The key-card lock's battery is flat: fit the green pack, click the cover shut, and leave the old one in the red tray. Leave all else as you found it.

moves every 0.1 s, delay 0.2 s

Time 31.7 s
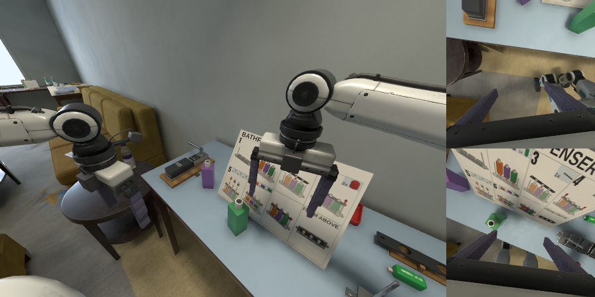C532 R533578316500600500590500456128e587520264 L432592318500600500590500456128e371519274

hold
R500497500 L500497500
R500490500e500491500 L500490500e500491500
R500482500e500482500 L500482500e500482500
R500477500e500477500 L500477500e500478500
R500476500e499477500 L500476500e500478500
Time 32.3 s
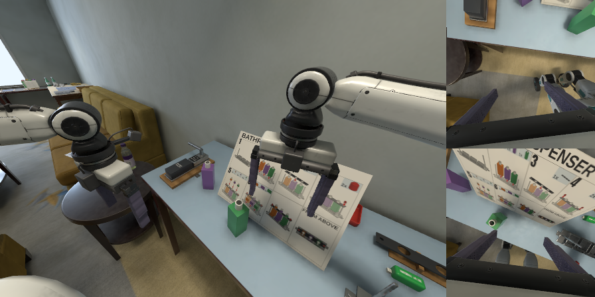C532 R533577316500600500590500456128e587520264 L432591318500600500590500456128e371518274

R500477500e500478500 L500477500e500479500
R500482500e501481500 L500482500e500479500
R500491500e501487500 L500490500e500484501
R500498500 L500498500
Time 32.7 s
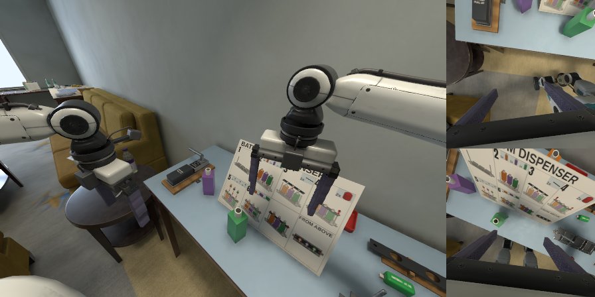C532 R533576316500600500590500456128e587520264 L432591318500600500590500456128e371518274

hold
hold
hold
hold
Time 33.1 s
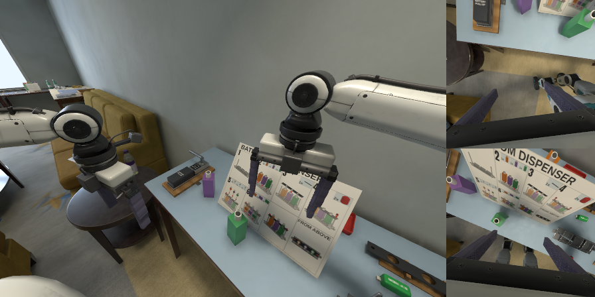C532 R533578316500600500590500456128e587520264 L432592317500600500590500456128e371519274

B500500502
B500500508
B500500516
B500500524
R499500500 L499500500 B500500531
